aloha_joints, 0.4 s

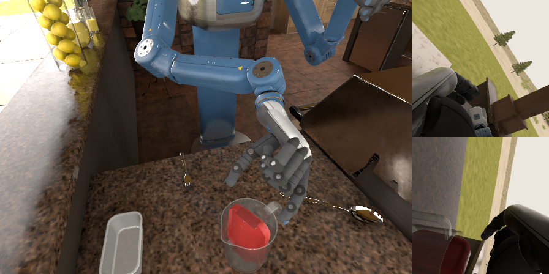R joints 54 21 -53 72 -7 -62 0, 1019 -260 1116, 44 -73 -53, 87 49 4, 75, tips 22 1 177, 22 132 178, 9 62 105, -14 57 94, -31 56 84. L joints 24 21 -3 132 51 -67 93, 686 102 1430, 23 -97 -4, -95 -23 19, 136, tips 21 15 175, 30 -148 177, 6 -149 178, -18 -150 173, -40 -147 146. Torso joints 578. Camera 1276 -420 1510, -76 17 -63, 26 97 -4
[0.412, 0.367, -0.051, 2.301, 0.888, -1.172, 1.621, 1.00, 0.021, 0.015, 0.175, 0.030, -0.148, 0.177, 0.006, -0.149, 0.178, -0.018, -0.150, 0.173, -0.040, -0.147, 0.146, 0.939, 0.366, -0.928, 1.264, -0.130, -1.089, -0.001, 0.55, 0.022, 0.001, 0.177, 0.022, 0.132, 0.178, 0.009, 0.062, 0.105, -0.014, 0.057, 0.094, -0.031, 0.056, 0.084, 0.578]

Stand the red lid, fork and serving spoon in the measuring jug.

[0.412, 0.367, -0.051, 2.300, 0.887, -1.172, 1.621, 1.00, 0.021, 0.015, 0.175, 0.030, -0.148, 0.177, 0.006, -0.149, 0.178, -0.018, -0.150, 0.173, -0.040, -0.147, 0.146, 0.876, 0.358, -0.859, 1.379, -0.260, -1.261, 0.208, 0.39, 0.022, 0.017, 0.177, 0.022, 0.116, 0.178, 0.009, 0.062, 0.105, -0.014, 0.057, 0.093, -0.030, 0.056, 0.084, 0.578]
